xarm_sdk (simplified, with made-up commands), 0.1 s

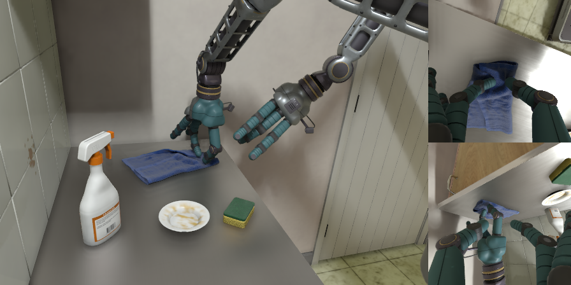R 665 359 162, 43 59 -69, -75 66 10, 58, tips 0 -44 232, 37 164 207, 0 42 235, -37 164 206. L 815 444 39, 10 1 -100, -99 -10 -10, 24, tips 0 30 230, 37 -160 210, 0 -22 232, -37 -158 212. Camera -133 973 553, 78 -48 -39, -50 -86 5
right.set_servo_cartesian([665.1, 359.0, 162.3, 171.7, 46.1, -137.5])
right.set_gripper_position(244)
right.move_thumb(0.0, -44.4, 231.6)
right.move_index(36.8, 163.9, 206.8)
right.move_middle(0.0, 41.9, 234.6)
right.move_ring(-36.8, 164.4, 206.3)
left.set_servo_cartesian([815.4, 444.4, 38.7, -174.4, -0.2, -84.3])
left.set_gripper_position(101)
left.move_thumb(0.0, 29.8, 230.4)
left.move_index(36.8, -160.0, 209.9)
left.move_middle(0.0, -22.3, 231.6)
left.move_ring(-36.8, -158.0, 212.2)

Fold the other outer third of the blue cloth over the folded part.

right.set_servo_cartesian([664.9, 358.9, 162.5, 171.7, 46.1, -137.5])
right.move_thumb(0.0, -43.9, 231.9)
right.move_index(36.9, 163.6, 207.1)
right.move_middle(0.0, 42.0, 234.6)
right.move_ring(-36.9, 164.0, 206.2)
left.set_servo_cartesian([816.6, 444.5, 34.4, -174.3, -0.2, -84.3])
left.set_gripper_position(26)
left.move_thumb(0.0, 18.8, 227.4)
left.move_index(36.9, -154.0, 214.9)
left.move_middle(0.0, -8.3, 227.6)
left.move_ring(-36.9, -158.0, 211.2)
